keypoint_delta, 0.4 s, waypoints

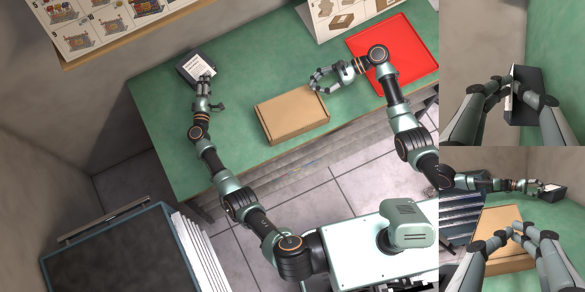R 126 1615 677, -90 34 -26, -27 4 96, 0, tips 0 -6 146, 12 8 146, -12 5 147. L -264 1674 751, 10 10 99, 10 99 -10, 0, tips 0 7 145, 12 -6 146, -12 -8 147. Base. Camera 2571, -12 95 28, 99 13 0

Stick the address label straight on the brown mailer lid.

R500501503t500517491i500488494m500486493 L497474504504516496501517499t500490495i500509496m500510496 B500500500
